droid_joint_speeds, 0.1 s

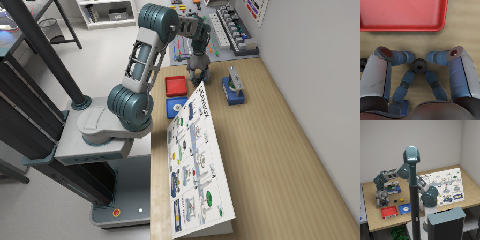R joints 11 -62 39 88 0 54 6, 502 314 869, 0 0 -100, 71 71 0, 38, tips 0 -29 157, 30 0 157, 0 28 157, -29 0 157. Torso joints 580. Base. Camera 372 -467 1553, 1 61 -80, 99 -9 -5

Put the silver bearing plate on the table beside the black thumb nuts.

[-0.01, 0.01, -0.10, -0.02, 0.00, 0.11, 0.00, 0.76, 0.000, 0.000, 0.000, -0.016, 0.000, 0.000, 0.000, 0.000, 0.000, 0.000, 0.000, 0.000, 0.001, 0.000, 0.000, 0.00]
